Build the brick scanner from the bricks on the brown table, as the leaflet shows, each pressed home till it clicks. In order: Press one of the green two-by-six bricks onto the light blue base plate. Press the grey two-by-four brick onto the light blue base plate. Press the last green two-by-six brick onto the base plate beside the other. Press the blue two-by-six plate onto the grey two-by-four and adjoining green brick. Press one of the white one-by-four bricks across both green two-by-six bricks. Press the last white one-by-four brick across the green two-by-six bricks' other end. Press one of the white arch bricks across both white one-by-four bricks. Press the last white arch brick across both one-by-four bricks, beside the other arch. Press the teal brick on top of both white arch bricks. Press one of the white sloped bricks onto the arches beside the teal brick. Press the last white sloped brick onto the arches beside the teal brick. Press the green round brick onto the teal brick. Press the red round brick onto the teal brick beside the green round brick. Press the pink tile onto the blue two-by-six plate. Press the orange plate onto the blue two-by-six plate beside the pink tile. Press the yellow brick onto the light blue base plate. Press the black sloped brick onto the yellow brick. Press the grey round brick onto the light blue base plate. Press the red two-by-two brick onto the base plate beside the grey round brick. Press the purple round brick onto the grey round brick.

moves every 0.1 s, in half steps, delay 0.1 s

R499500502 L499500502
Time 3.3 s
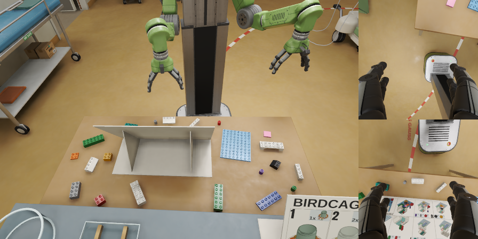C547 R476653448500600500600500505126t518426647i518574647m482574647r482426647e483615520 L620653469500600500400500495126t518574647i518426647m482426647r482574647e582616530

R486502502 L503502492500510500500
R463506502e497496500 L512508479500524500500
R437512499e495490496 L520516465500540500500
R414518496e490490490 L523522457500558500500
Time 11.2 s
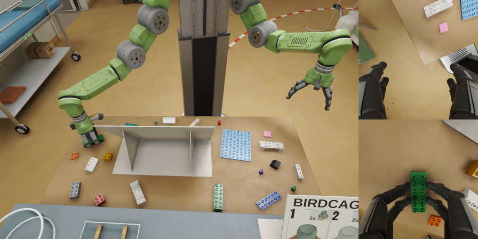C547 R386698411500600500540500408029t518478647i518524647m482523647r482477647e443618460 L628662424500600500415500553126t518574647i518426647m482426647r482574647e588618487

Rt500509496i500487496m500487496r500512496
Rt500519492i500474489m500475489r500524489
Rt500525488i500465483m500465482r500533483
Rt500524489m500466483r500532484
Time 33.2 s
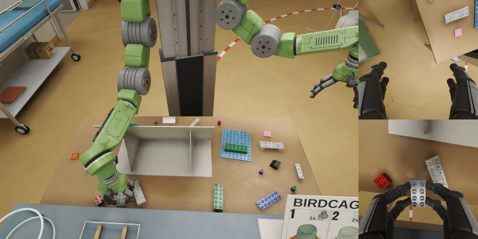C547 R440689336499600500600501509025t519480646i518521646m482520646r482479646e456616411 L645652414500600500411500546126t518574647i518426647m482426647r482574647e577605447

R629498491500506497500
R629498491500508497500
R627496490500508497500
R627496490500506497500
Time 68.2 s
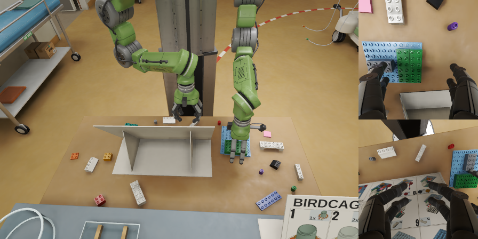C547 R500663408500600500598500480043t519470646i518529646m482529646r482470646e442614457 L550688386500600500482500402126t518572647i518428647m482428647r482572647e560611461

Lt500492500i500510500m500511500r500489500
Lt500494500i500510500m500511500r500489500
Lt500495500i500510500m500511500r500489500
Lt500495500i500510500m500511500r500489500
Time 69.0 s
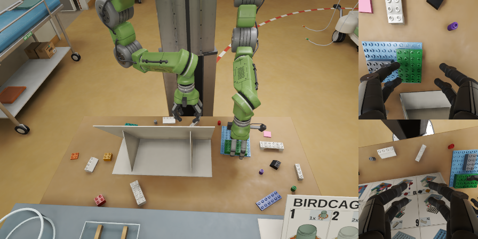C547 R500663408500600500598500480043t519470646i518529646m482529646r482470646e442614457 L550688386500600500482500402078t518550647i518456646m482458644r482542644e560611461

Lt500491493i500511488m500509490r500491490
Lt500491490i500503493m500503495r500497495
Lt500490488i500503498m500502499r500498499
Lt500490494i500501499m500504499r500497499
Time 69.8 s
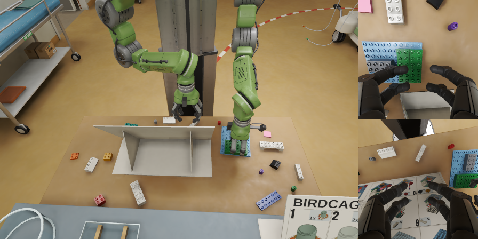C547 R500663408500600500598500480043t519470646i518529646m482529646r482470646e442614457 L550688386500600500482500402040t518531637i518474629m482476629r482524629e560611461

Lm500498501r500503500
hold
Lm500499500
hold
L506500489500498500500
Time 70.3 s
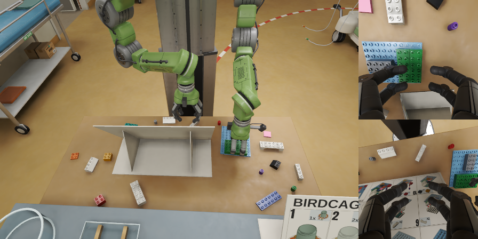C547 R500663408500600500598500480043t519470646i518529646m482529646r482470646e442614457 L550688386500600500482500402041t518529631i518472631m482471631r482529630e560611461

L515502468500494500500
L523504442500484500500
L531506418500472500500
L540508397500460500500
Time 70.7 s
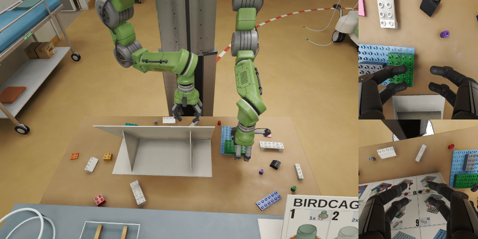C547 R500663408500600500598500480043t519470646i518529646m482529646r482470646e442614457 L553689378500600500490500401041t518529631i518472631m482471631r482529630e560612455

Re499490502 L545510383500452500500e499504436
Re499492502 L548508377498448499500e508488377
L549508379501448498500
L545508388498454499500
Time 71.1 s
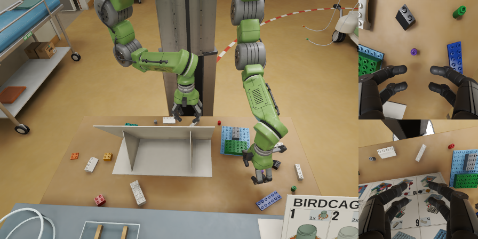C547 R500663408500600500598500480043t519470646i518529646m482529646r482470646e442613457 L563691354500600501524501403041t518529631i518471631m482471631r482529630e560612432

L537512404498464499500
L528514428497478500500
L519514454497490500500
L509514479
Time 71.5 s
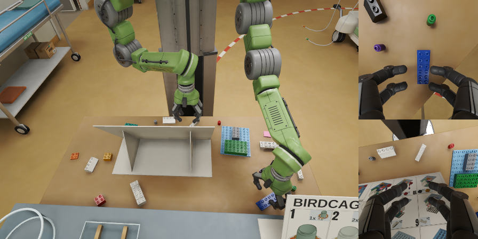C547 R500663408500600500598500480043t519470646i518529646m482529646r482470646e442613457 L570694336499600501545501411041t518529631i518471631m482471631r482529630e564605409

hold
L499500502498500499500
hold
hold
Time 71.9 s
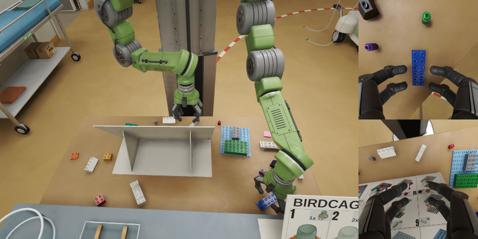C547 R500663408500600500598500480043t519470646i518529646m482529646r482470646e442613457 L571695334500600501546501411041t518529631i518471631m482471631r482529630e564603405

hold
L500520503498498499500
L500538503
L500538503500498500500
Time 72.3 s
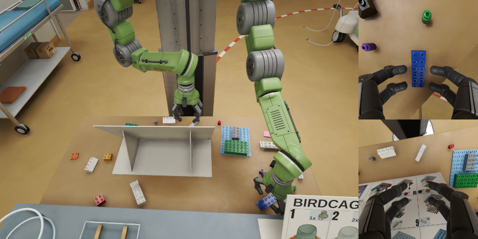C547 R500663408500600500598500480043t519470646i518529646m482529646r482470646e442613457 L571698334500600500546500411041t518529631i518471631m482471631r482529630e564604404

L500526500
L499516502
L499508502
hold
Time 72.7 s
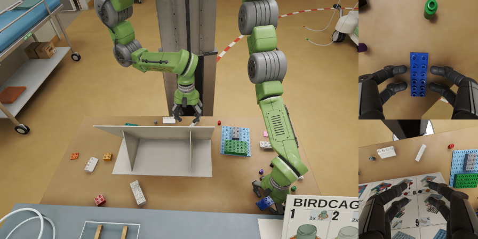C547 R500663408500600500598500480043t519470646i518529646m482529646r482470646e442613457 L571704334500600500547500412041t518529631i518471631m482471630r482529630e565603401

hold
hold
Lt500497500i500503500m500503500r500498500
Lt500495500i500505500m500505500r500495500
Lt500495500
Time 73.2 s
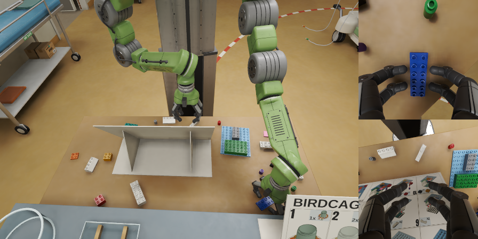C547 R500663408500600500598500480043t519470646i518529646m482529646r482470646e442613457 L571704334500600500547500412039t518527631i518473630m482472630r482528630e565603400

Li500505500m500505500r500495500
Lt500498500i500505500m500505500r500496500
Li500505500r500496500
Lt500502500i500501500m500500501r500500501
L500502503t500500499i500503499m500503499r500496499
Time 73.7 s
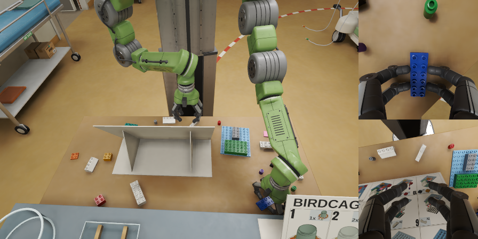C547 R500663408500600500598500480043t519470646i518529646m482529646r482470646e442613457 L571704334500600500547500412029t518523631i518478630m482478630r482523630e565603400

Lt500496498i500507497m500507497r500492497
L500500503t500494497i500510495m500510495r500489495
Lt500495498i500509496r500490496
Lm500509497
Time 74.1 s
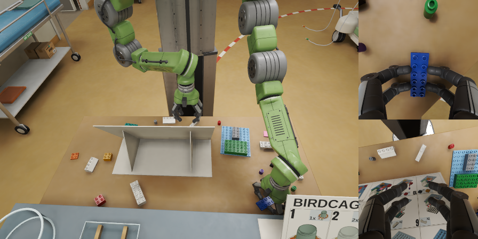C547 R500663408500600500598500480043t519470646i518529646m482529646r482470646e442613457 L571704334500600500547500412026t518522629i518480629m482479629r482521630e565603400

hold
hold
L500498503e501512506
L500496503e499512507
L500492503e501506506
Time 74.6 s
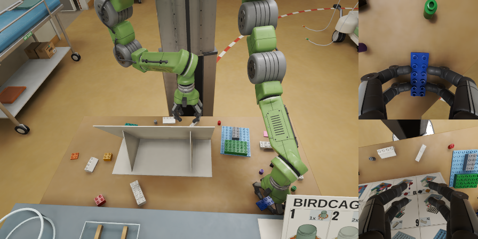C547 R500663408500600500598500480043t519470646i518529646m482529646r482470646e442614457 L571704334500600500547500412026t518522630i518480629m482480630r482522630e565604401

L499490502
L500486500
L499480502
L499470507
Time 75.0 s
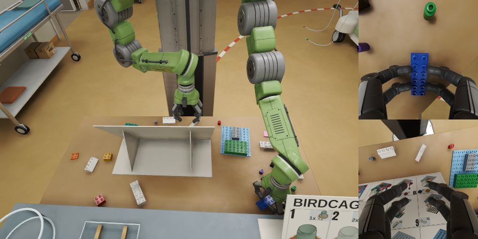C547 R500663408500600500598500480043t519470646i518529646m482529646r482470646e442614457 L571701334500600500547500412026t518522630i518480629m482480630r482522630e564605403

L496460518500498500500
L490460545500490500500
L482468578500482500500
L476480606500468500500
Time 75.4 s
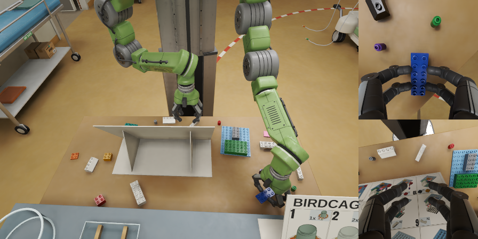C547 R500663408500600500598500480043t519470646i518529646m482529646r482470646e442614457 L569694340500600500551500414026t518522630i518480629m482480630r482522630e563608411

L474486622500454500500
L470492629502446501500
L469494631502446501500
L469496631502446501500
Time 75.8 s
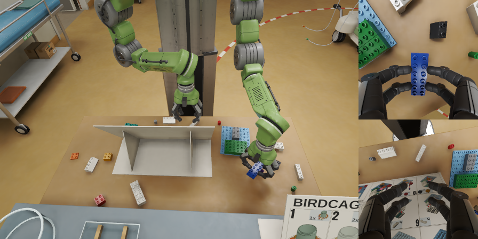C547 R500663408500600500598500480043t519470646i518529646m482529646r482470646e442614457 L563691364500600499576499434026t518522630i518480629m482480630r482522630e560615437

L471496632502446501500
L472496630502446501500
L472498623502450501500
L475504607502462501500
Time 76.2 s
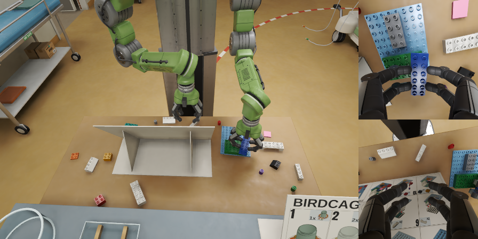C547 R500663408500600500598500480043t519470646i518529646m482529646r482470646e442614457 L557690391500600499594499467026t518522630i518480629m482480630r482522630e560616464

L479510588502476501500
L487518559502488501500
L493524532
L496518512
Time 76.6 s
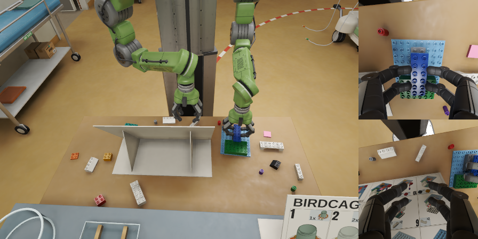C547 R500663409500600500598500480043t519470646i518529646m482529646r482470646e442614457 L553692407500600499598500482026t518522630i518480629m482480630r482522630e563613481

hold
hold
hold
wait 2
Li500507497m500508496r500490495
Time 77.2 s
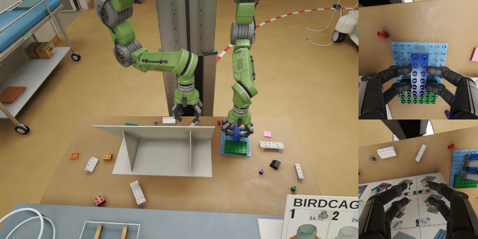C547 R500663408500600500598500480043t519470646i518529646m482529646r482470646e442614457 L553694407500600500598500482026t518522630i518480629m482480630r482522630e563613482

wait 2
L502500504500498500500
L503500510
L502502507
L502504501498500499500
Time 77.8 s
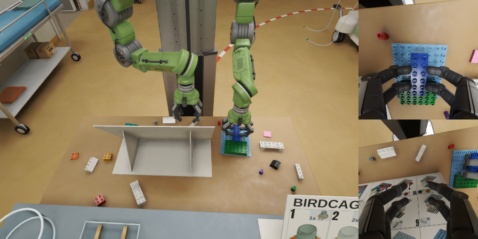C547 R500663408500600500598500480043t519470646i518529646m482529646r482470646e442614457 L553694409500600500599500483026t518522630i518480629m482480630r482522630e563613482

L500506497
L500506497
L498504496
L500502497
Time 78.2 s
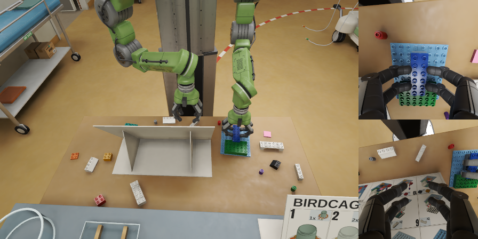C547 R500663408500600500598500480043t519470646i518529646m482529646r482470646e442614457 L554695408500600499599500483026t518522630i518480629m482480630r482522630e563613482

L497502500
L498502503
L499500504
L505500504
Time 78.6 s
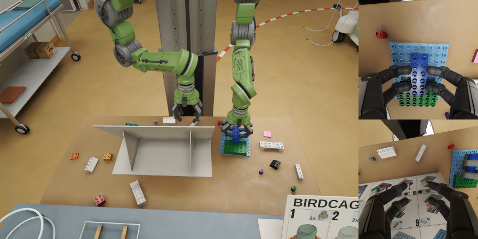C547 R500663408500600500598500480043t519470646i518529646m482529646r482470646e442614457 L553696408500600499599500483026t518522630i518480629m482480630r482522630e563613482

L504500501
L502500497
Le497490490
L498502496
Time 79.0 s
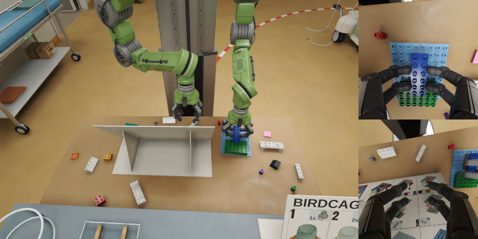C547 R500663408500600500598500480043t519470646i518529646m482529646r482470646e442614457 L554696408500600499599500483026t518522630i518480629m482480630r482522630e563613482

L497508500
L499514502
L500520503
L500526503i500506499
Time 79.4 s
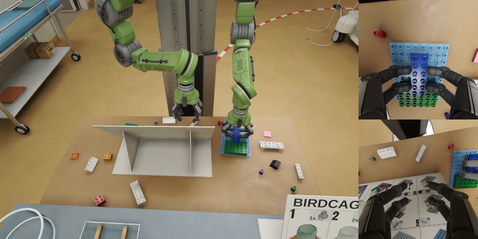C547 R500663409500600500598500480043t519470646i518529646m482529646r482470646e442614457 L553696408500600499599500483026t518523629i518480629m482480629r482522629e563613482

L500530503i500508498r500490497
L502534504
hold
L502526504
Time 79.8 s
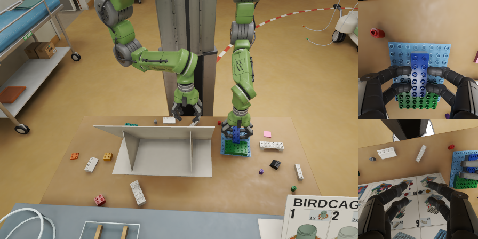C547 R500663409500600500598500480043t519470646i518529646m482529646r482470646e442614457 L553697408500600498599499483027t518523628i518480627m482480628r482522628e563613481

L502512504
L502498504
L500496503
L500498503
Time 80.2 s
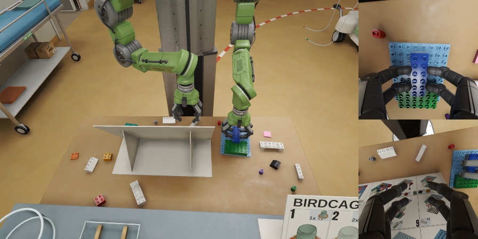C547 R500663408500600500598500480043t519470646i518529646m482529646r482470646e442614457 L554697408500600499599500483026t518522629i518480629m482480629r482522629e563613482

hold
hold
hold
hold
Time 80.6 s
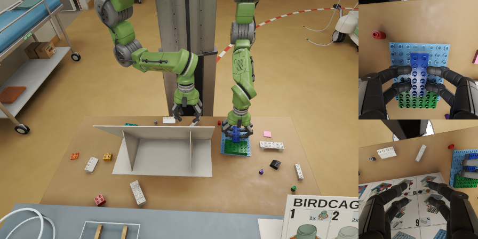C547 R500663408500600500598500480043t519470646i518529646m482529646r482470646e442614457 L554697408500600499599500483026t518522630i518480630m482480629r482522630e563613482

L500498500t500497499i500507497m500507497r500492497
Lt500499500i500503499m500503499r500496499
L500498500t500501500i500499500m500499500r500501500
L500498500
L500494500t500502500i500498500m500498500r500502500
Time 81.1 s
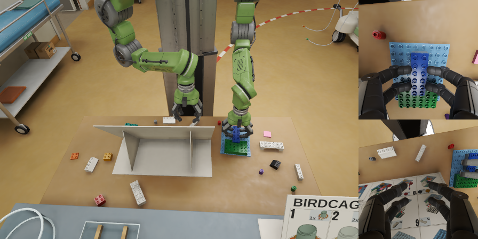C547 R500663408500600500598500480043t519470646i518529646m482529646r482470646e442614457 L554696408500600499599500483026t518523630i518480630m482480630r482522630e563613482

L500490500t500505500i500493500m500494500r500506500
L500478500t500507501i500491501m500491501r500507501
L500466500t500505501
L500456500
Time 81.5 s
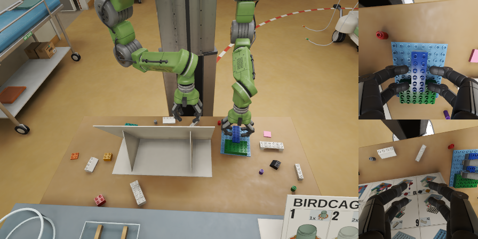C547 R500663408500600500598500480043t519470646i518529646m482529646r482470646e442614457 L554693408500600499599500483040t518529630i518473630m482473630r482528630e563612482

L500456500i500498500
L500474500
L498494499
L500504500
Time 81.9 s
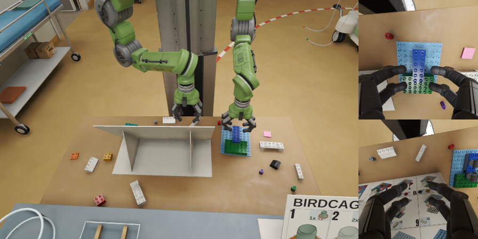C547 R500663408500600500598500480043t519470646i518529646m482529646r482470646e442614457 L554686408500600499599500483044t518530631i518470630m482471631r482529631e563610484

hold
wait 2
Lt500501502i500498502m500498502r500502502
Lt500509509i500489510m500489510r500512510
Lt500523515i500473516m500473516r500527516
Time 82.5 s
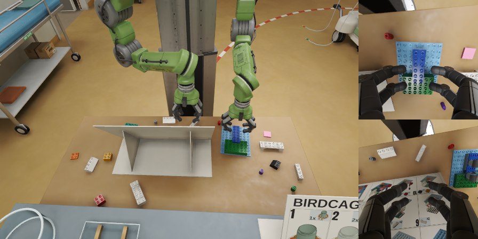C547 R500663408500600500598500480043t519470646i518529646m482529646r482470646e442614457 L554687408500600499599500483046t518531632i518469632m482469632r482531632e563610484

Lt500537513i500468513m500467513r500533513
Li500473506m500473506r500527506
Lt500517500i500485501m500484501r500517500
Lt500508498i500491499m500491499r500509499
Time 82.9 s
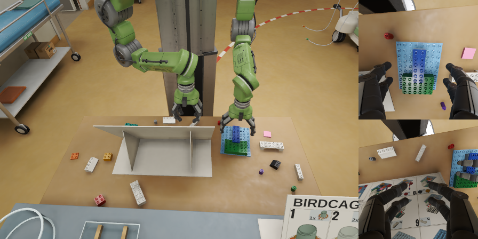C547 R500663408500600500598500480043t519470646i518529646m482529646r482470646e442614457 L554687408500600499599500483120t518568648i518433647m482432647r482568648e563610484

hold
Li500497500
hold
hold
